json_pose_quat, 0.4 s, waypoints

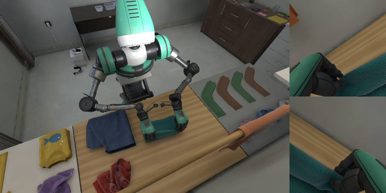R 550 -78 867, 31 8 -95, 95 -4 31, 8, tips 15 31 125, 21 55 127, 2 53 129, -13 49 123, -27 49 109. L 570 103 866, 31 -11 -94, -95 4 -31, 4, tips 15 -35 125, 21 -55 127, 0 -54 128, -13 -48 122, -27 -49 109. Base. Camera 831 -265 1738, -55 25 -80, 40 92 1
{"right": {"position": [0.550, -0.078, 0.867], "rotation": [0.083, 0.708, 0.687, 0.141], "gripper": 0.008, "thumb": [0.015, 0.031, 0.125], "index": [0.021, 0.055, 0.127], "middle": [0.002, 0.053, 0.129], "ring": [-0.013, 0.049, 0.123], "little": [-0.027, 0.049, 0.109]}, "left": {"position": [0.570, 0.103, 0.866], "rotation": [0.077, -0.676, 0.718, -0.147], "gripper": 0.004, "thumb": [0.015, -0.035, 0.125], "index": [0.021, -0.055, 0.127], "middle": [0.000, -0.054, 0.128], "ring": [-0.013, -0.048, 0.122], "little": [-0.027, -0.049, 0.109]}, "base": [0.000, 0.000, 0.000]}

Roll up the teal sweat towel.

{"right": {"position": [0.520, -0.073, 0.861], "rotation": [0.172, 0.684, 0.671, 0.228], "gripper": 0.001, "thumb": [0.019, 0.071, 0.106], "index": [0.019, 0.029, 0.115], "middle": [0.005, 0.037, 0.120], "ring": [-0.013, 0.047, 0.122]}, "left": {"position": [0.540, 0.107, 0.860], "rotation": [0.161, -0.653, 0.702, -0.234], "gripper": 0.000, "thumb": [0.020, -0.074, 0.106], "index": [0.018, -0.028, 0.115], "middle": [0.005, -0.039, 0.120], "ring": [-0.012, -0.047, 0.122]}}
